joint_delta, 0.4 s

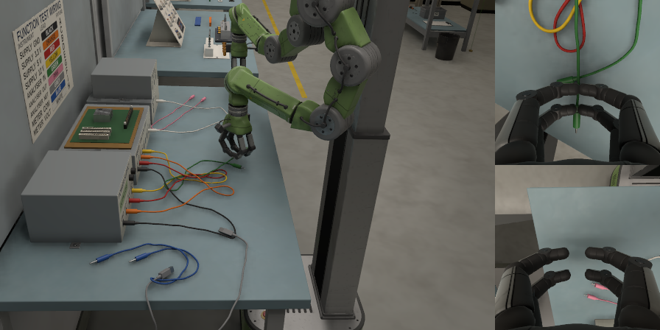R joints 63 -19 61 64 130 135 -25, 253 -545 86, 0 0 -100, -2 100 0, 21, tips 19 -18 130, 18 18 131, -18 18 131, -18 -18 130. L joints -36 -36 38 101 133 130 -58, 279 51 28, 0 0 -100, 67 -74 -1, 0, tips 18 7 129, 18 -4 128, -18 -8 131, -18 8 131. Torso joints 810. Base. Camera 354 1445 781, -7 -87 -49, -100 5 5

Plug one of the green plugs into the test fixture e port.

R500501500500500500500501t500500500i500501500m500501500r500500500 L525524551493414608609500t500483487i500524480m500530474r500470474 B500500500
